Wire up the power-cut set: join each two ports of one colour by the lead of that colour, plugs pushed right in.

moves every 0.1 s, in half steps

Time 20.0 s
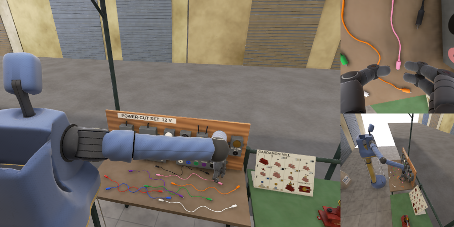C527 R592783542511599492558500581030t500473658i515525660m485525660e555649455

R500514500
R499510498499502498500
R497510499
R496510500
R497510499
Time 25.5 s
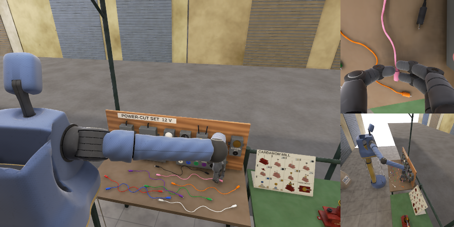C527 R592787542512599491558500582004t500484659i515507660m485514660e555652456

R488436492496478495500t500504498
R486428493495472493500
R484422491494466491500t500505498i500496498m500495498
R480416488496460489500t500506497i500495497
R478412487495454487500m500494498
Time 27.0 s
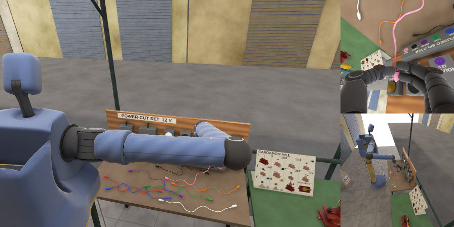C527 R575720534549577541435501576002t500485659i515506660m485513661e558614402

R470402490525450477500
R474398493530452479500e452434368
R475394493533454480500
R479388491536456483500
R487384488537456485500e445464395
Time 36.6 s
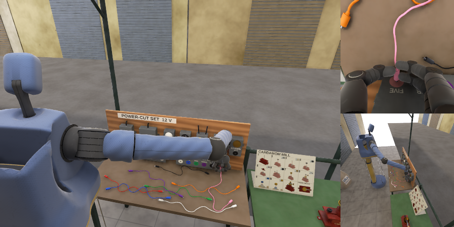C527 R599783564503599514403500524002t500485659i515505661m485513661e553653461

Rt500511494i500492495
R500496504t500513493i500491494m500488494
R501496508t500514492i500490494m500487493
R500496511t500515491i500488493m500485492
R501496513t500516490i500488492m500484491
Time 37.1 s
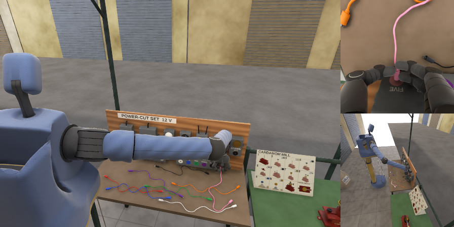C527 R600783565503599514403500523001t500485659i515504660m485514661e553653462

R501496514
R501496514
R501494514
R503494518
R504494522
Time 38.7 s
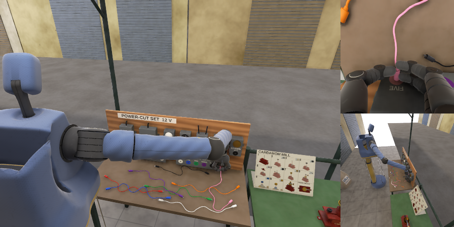C527 R600783566503599515403500523002t500486659i515506660m485514661e553654463

Rt500492501m500507499
Rt500491501i500515500
R499496498500500500500t500494500i500510501
Rt500498499i500506501
Rt500501499i500501500
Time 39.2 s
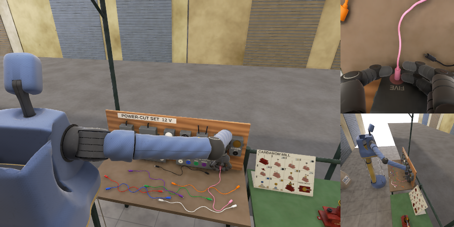C527 R600783566503599515403499523021t500477659i515521660m485521660e552654463

Rt500501500
hold
hold
hold
R495484493
R493466488
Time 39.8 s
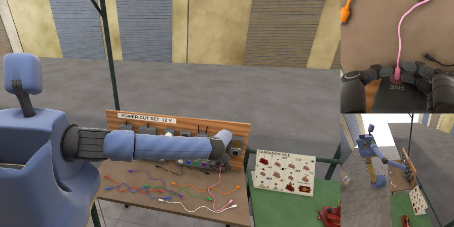C527 R600783566503599515403499523020t500478659i515521660m485521660e553654463

R483454483
R466452485
R444466490t500492500i500508500m500508500
R416490495498498501500
R404514497t500493500m500507500
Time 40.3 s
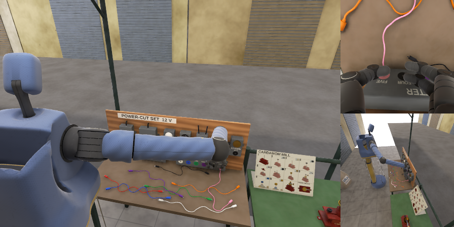C527 R588774563503599515403500523031t500472659i515526660m485526660e556648454

R411536499t500491501i500509501m500509501
R435546500
R467544498
R490528497
R499510496
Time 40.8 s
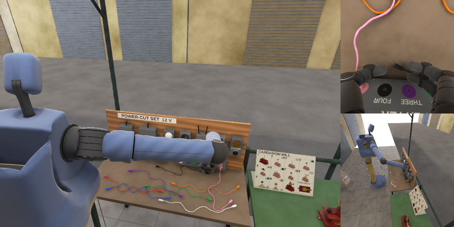C527 R575785563503599514403500523049t500463660i515535661m485535661e555652454

hold
hold
hold
hold
R504498500500506500500
R513502499500514500500
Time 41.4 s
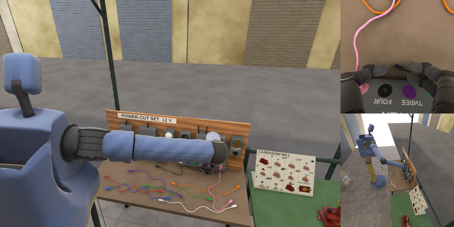C527 R576785563503599514403500524049t500463660i515535661m485535661e555653455

R520506501500524500500
R524508501500530500500
R524510501500528500500
R519510499499522498500
R510512498499514498500e492510518
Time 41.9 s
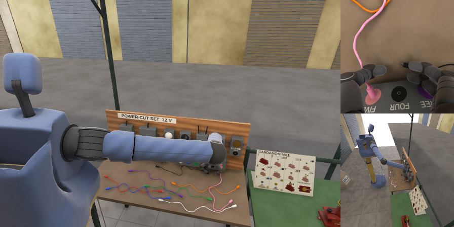C527 R582789564506599512411499546049t500463660i515535661m485535661e553656457

R504512499
R500506500502502499500
hold
hold
hold
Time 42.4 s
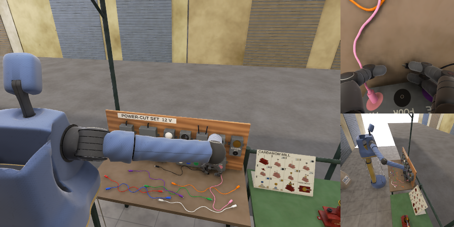C527 R583791564506599513413499548049t500463660i515535661m485535661e553656458

R497498499
R497500499
R497502499
R497504499
R497506497
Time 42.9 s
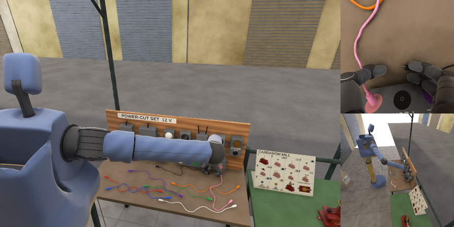C527 R583793564506599513412499548049t500463660i515535661m485535661e553657459

R497508497
R499508498
R499506498
R497494497
R499494496i500501501m500501501
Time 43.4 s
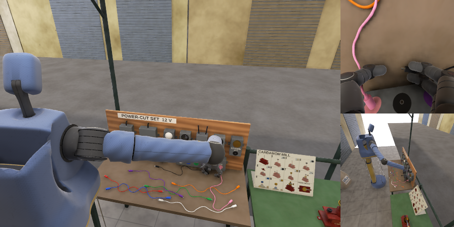C527 R582794564506599513413499548049t500463660i515535661m485535661e553658459

hold
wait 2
Rm500501500
R499496496
R497496486500494500500
R493496477500488500500
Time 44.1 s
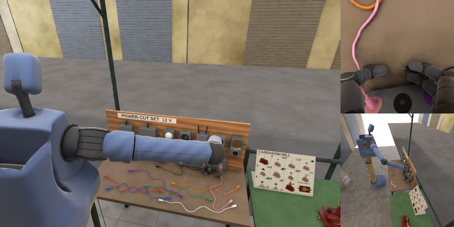C527 R583794564506599513412499548050t500463660i515536661m485535661e553657458

R491496471500478500500
R490496470500470500500
R493496473500468500500
R494496479500466500500
R495496483500466500500
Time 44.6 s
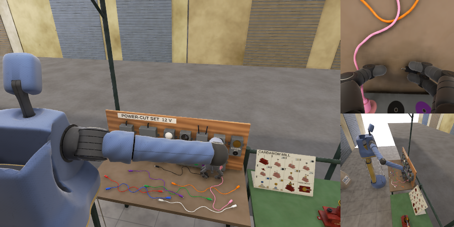C527 R581794557503599514403500526050t500463660i515536661m485535661e555654452

R493496483500466500500
R493498481500466500500i500499500
R495498483500466500500m500501501
R496496484498472501500
R496496489499480498500
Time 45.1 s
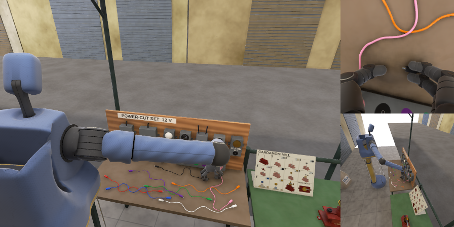C527 R580794552499599514400500492049t500463660i515535661m485535661e556652450

hold
R499498496500498500500
hold
hold
R497470497m500500501
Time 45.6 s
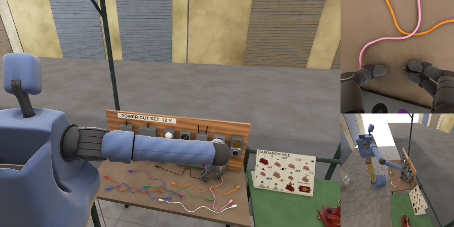C527 R580794552498599514401500488049t500463660i515535661m485536661e556651449

R497444497500502500500
R493432499500518500500t500501499i500500499m500499499
R487440499500536500500i500501500m500499500
R484462498499548498500t500502499i500499499m500498499
R482484498500552500500t500502499i500497499m500497498
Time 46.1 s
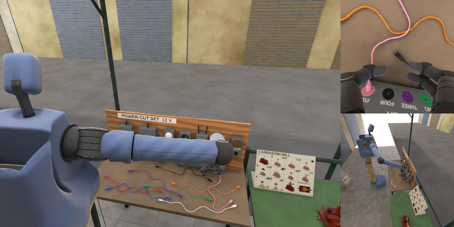C527 R578780552502599514401500511048t500464659i515535661m485535662e558645444

R482494498500554500500t500502500i500498499m500498499
R484492498500556500500t500505499i500495499m500496499
R481492497500556500500t500499501i500499500m500499500e498504512
R481492497500556500500t500503499i500495499m500494499
R481490497500554500500t500501500i500498500m500498500
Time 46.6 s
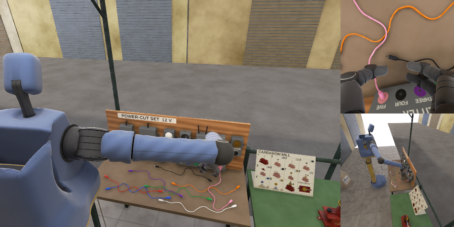C527 R574779551508599511419500559041t500467659i515531660m485531660e558646444

R481492497500554500500t500503499m500498499
R481492497500554500500t500502500i500499500m500499500
R482492498499554498500i500498500m500498500
R482492498499556498500t500502500
R484496498500556500500i500498500m500498500
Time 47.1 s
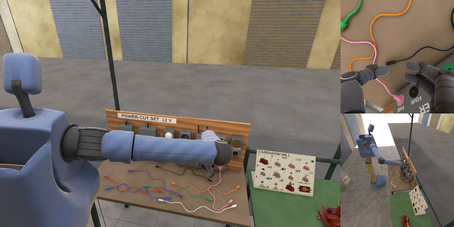C527 R570778551513599506459500591035t500470658i515528660m485528660e557648447

R484514498500552500500t500506498i500495499m500495499
R484534498500546500500t500501500i500499500m500499500
R488546498500530500500t500504499i500496499m500496499
R497544497t500499500i500500501m500499500
R497526499t500499501i500501501m500501501
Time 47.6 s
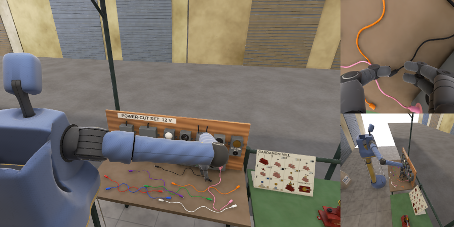C527 R567787551514599501491500600027t500475657i515524659m485524659e555655452

hold
hold
hold
hold
hold
hold
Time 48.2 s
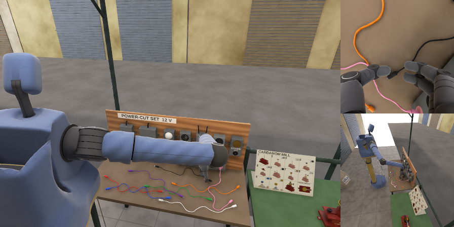C527 R567789551514599501491500600030t500473658i515526660m485525660e555655452

R499470498500506500500e502488506
R501446497500514500500
R508448499500530500500
R511470500500548500500
R513484501500556500500
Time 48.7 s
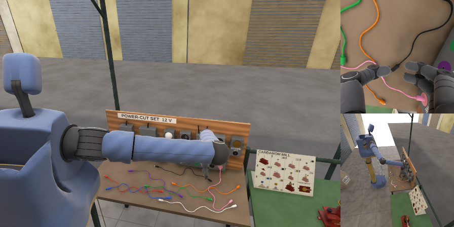C527 R569780550514599498513500599030t500473658i515526660m485525660e555652452

R515488500499556498500
R517488500499556498500
R514492499500556500500
R514510497500554500500
R513528499499550498500
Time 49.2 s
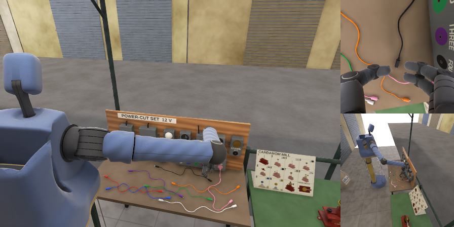C527 R574780550511599492561500579030t500473658i515526660m485525660e554656457

R508542499499532498500
R500546500
R499528496
R497506497500500500500
hold
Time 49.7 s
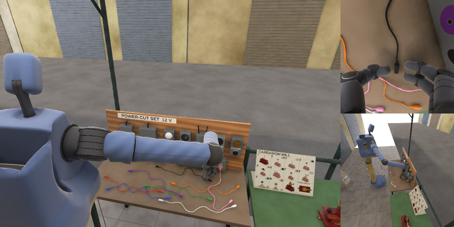C527 R575789550509599489572501569030t500473658i515526660m485525660e551661461

hold
hold
hold
hold
R497504499502498499500t500503500i500497500m500498500
R496512500t500502499i500498499m500498499
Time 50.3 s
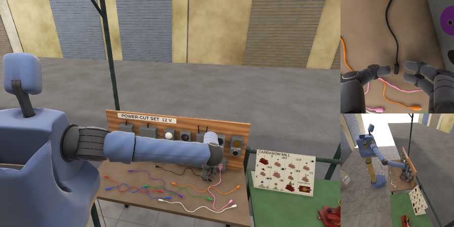C527 R575790551510599490572500570028t500474658i515525660m485525660e551661461

R495516498t500503500i500497500m500497500
R496516500499498498500t500501500i500499500m500499500
R497512499t500503499i500497499m500497499
R497508499t500499500i500499500m500499500
R497506497t500501499i500498499m500498499
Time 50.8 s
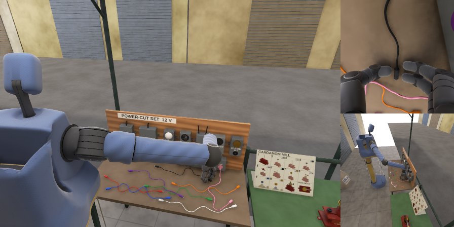C527 R575794551510599490571500570023t500476658i515522659m485522660e550664462

R497504497t500502501i500498501m500498501
Rt500502500i500499500m500498500e497498510
R497498499t500505498i500496499m500496499
Rt500507497i500494498m500494497
Rt500505498i500496499m500496498
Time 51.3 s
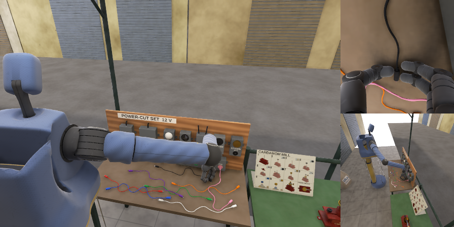C527 R575795551510599490571500571012t500483656i515517658m485517658e550663463

Rt500504499i500496499m500496499
Rt500504499i500496499m500496499
Rt500499503i500500502m500500502
Rt500496503i500498503m500503502
Ri500498502
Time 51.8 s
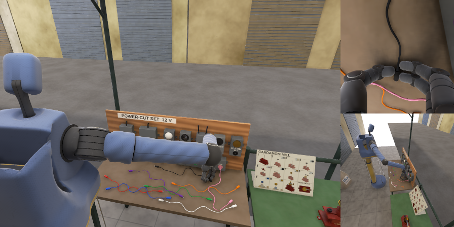C527 R575795551510599490571500571010t500482658i515514659m485516659e550663463

Ri500496501
Ri500496501
Ri500496500
Ri500496501
Ri500496501
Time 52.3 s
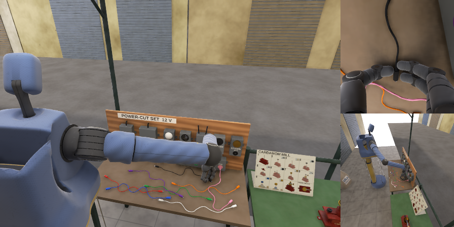C527 R575795551510599490571500570010t500481659i515508659m485518660e550663463

Ri500496501
Ri500496500
Rt500504499i500499500m500499500
Rt500507497i500498498m500496498
Rt500505498i500499499m500497499
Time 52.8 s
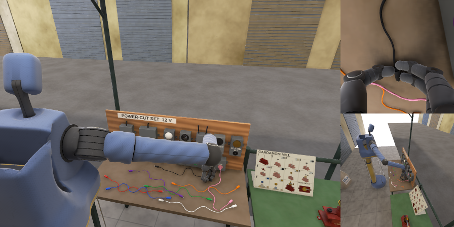C527 R575795551510599490571500570005t500484658i515505659m485517659e550663463

Rt500504498i500498499m500496499
Rt500504499
Ri500497499
Rt500505498i500496498m500496498
Rt500505498m500495498
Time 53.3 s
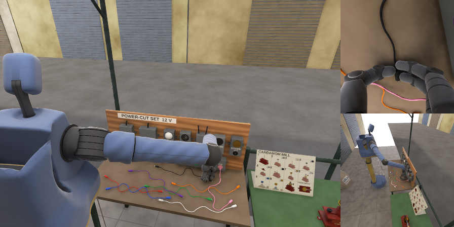C527 R575795551510599490571500571004t500484658i515505659m485517660e550663463

Rt500506498i500495498
Rt500506497m500494497
Rt500507497i500494497
Rm500493497
hold
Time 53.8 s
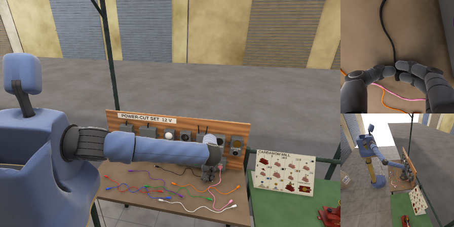C527 R575795551510599490571500571003t500485658i515505659m485516660e550663463

Rt500508496i500493497
R499494496
R501472491500498500500
R507444480500492500500t500507497
R522426452502480499500t500506497i500494497
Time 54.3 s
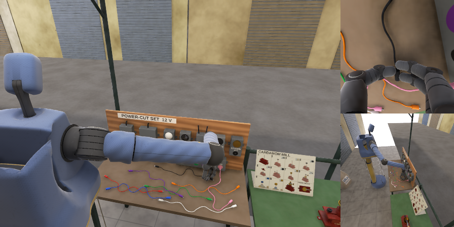C527 R576788548511599491568499574003t500485658i515505660m485516660e552660459

R534422424501470502500
R544420409501464502500
R545422409501462502500t500507496i500493496
R544424409498462501500t500508496i500492496m500493497
R544426409498464501500t500509495
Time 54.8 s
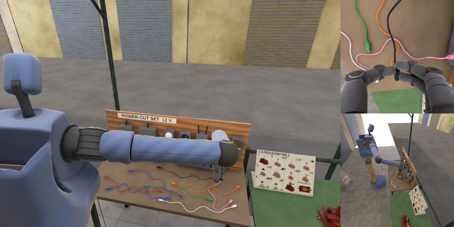C527 R588768525514599495539499592002t500485659i515505661m485515660e559639434

R544424411501464502500
R545424407501462502500i500492495m500492496
R545424407501462502500
R544424409500462500500
R538432422498456501500
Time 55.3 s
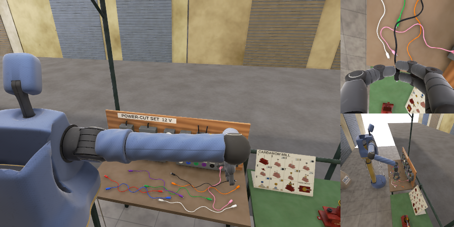C527 R600748501515599500504499600002t500485659i515505661m485515660e559614410

R527448444499448503500
R509478484501444502500
R488508524501444502500
R469538562500448500500
R459554585500452500500
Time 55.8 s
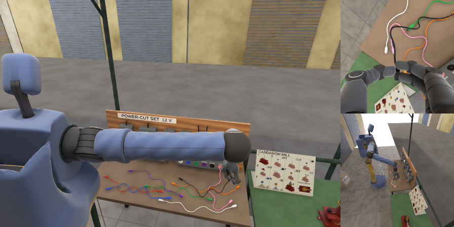C527 R599749505511599507455499589002t500485659i515505661m485515660e558609407

R453562594500454500500
R452562595502456499500
R450560591502458499500
R450560591502458499500
R451560593502456499500
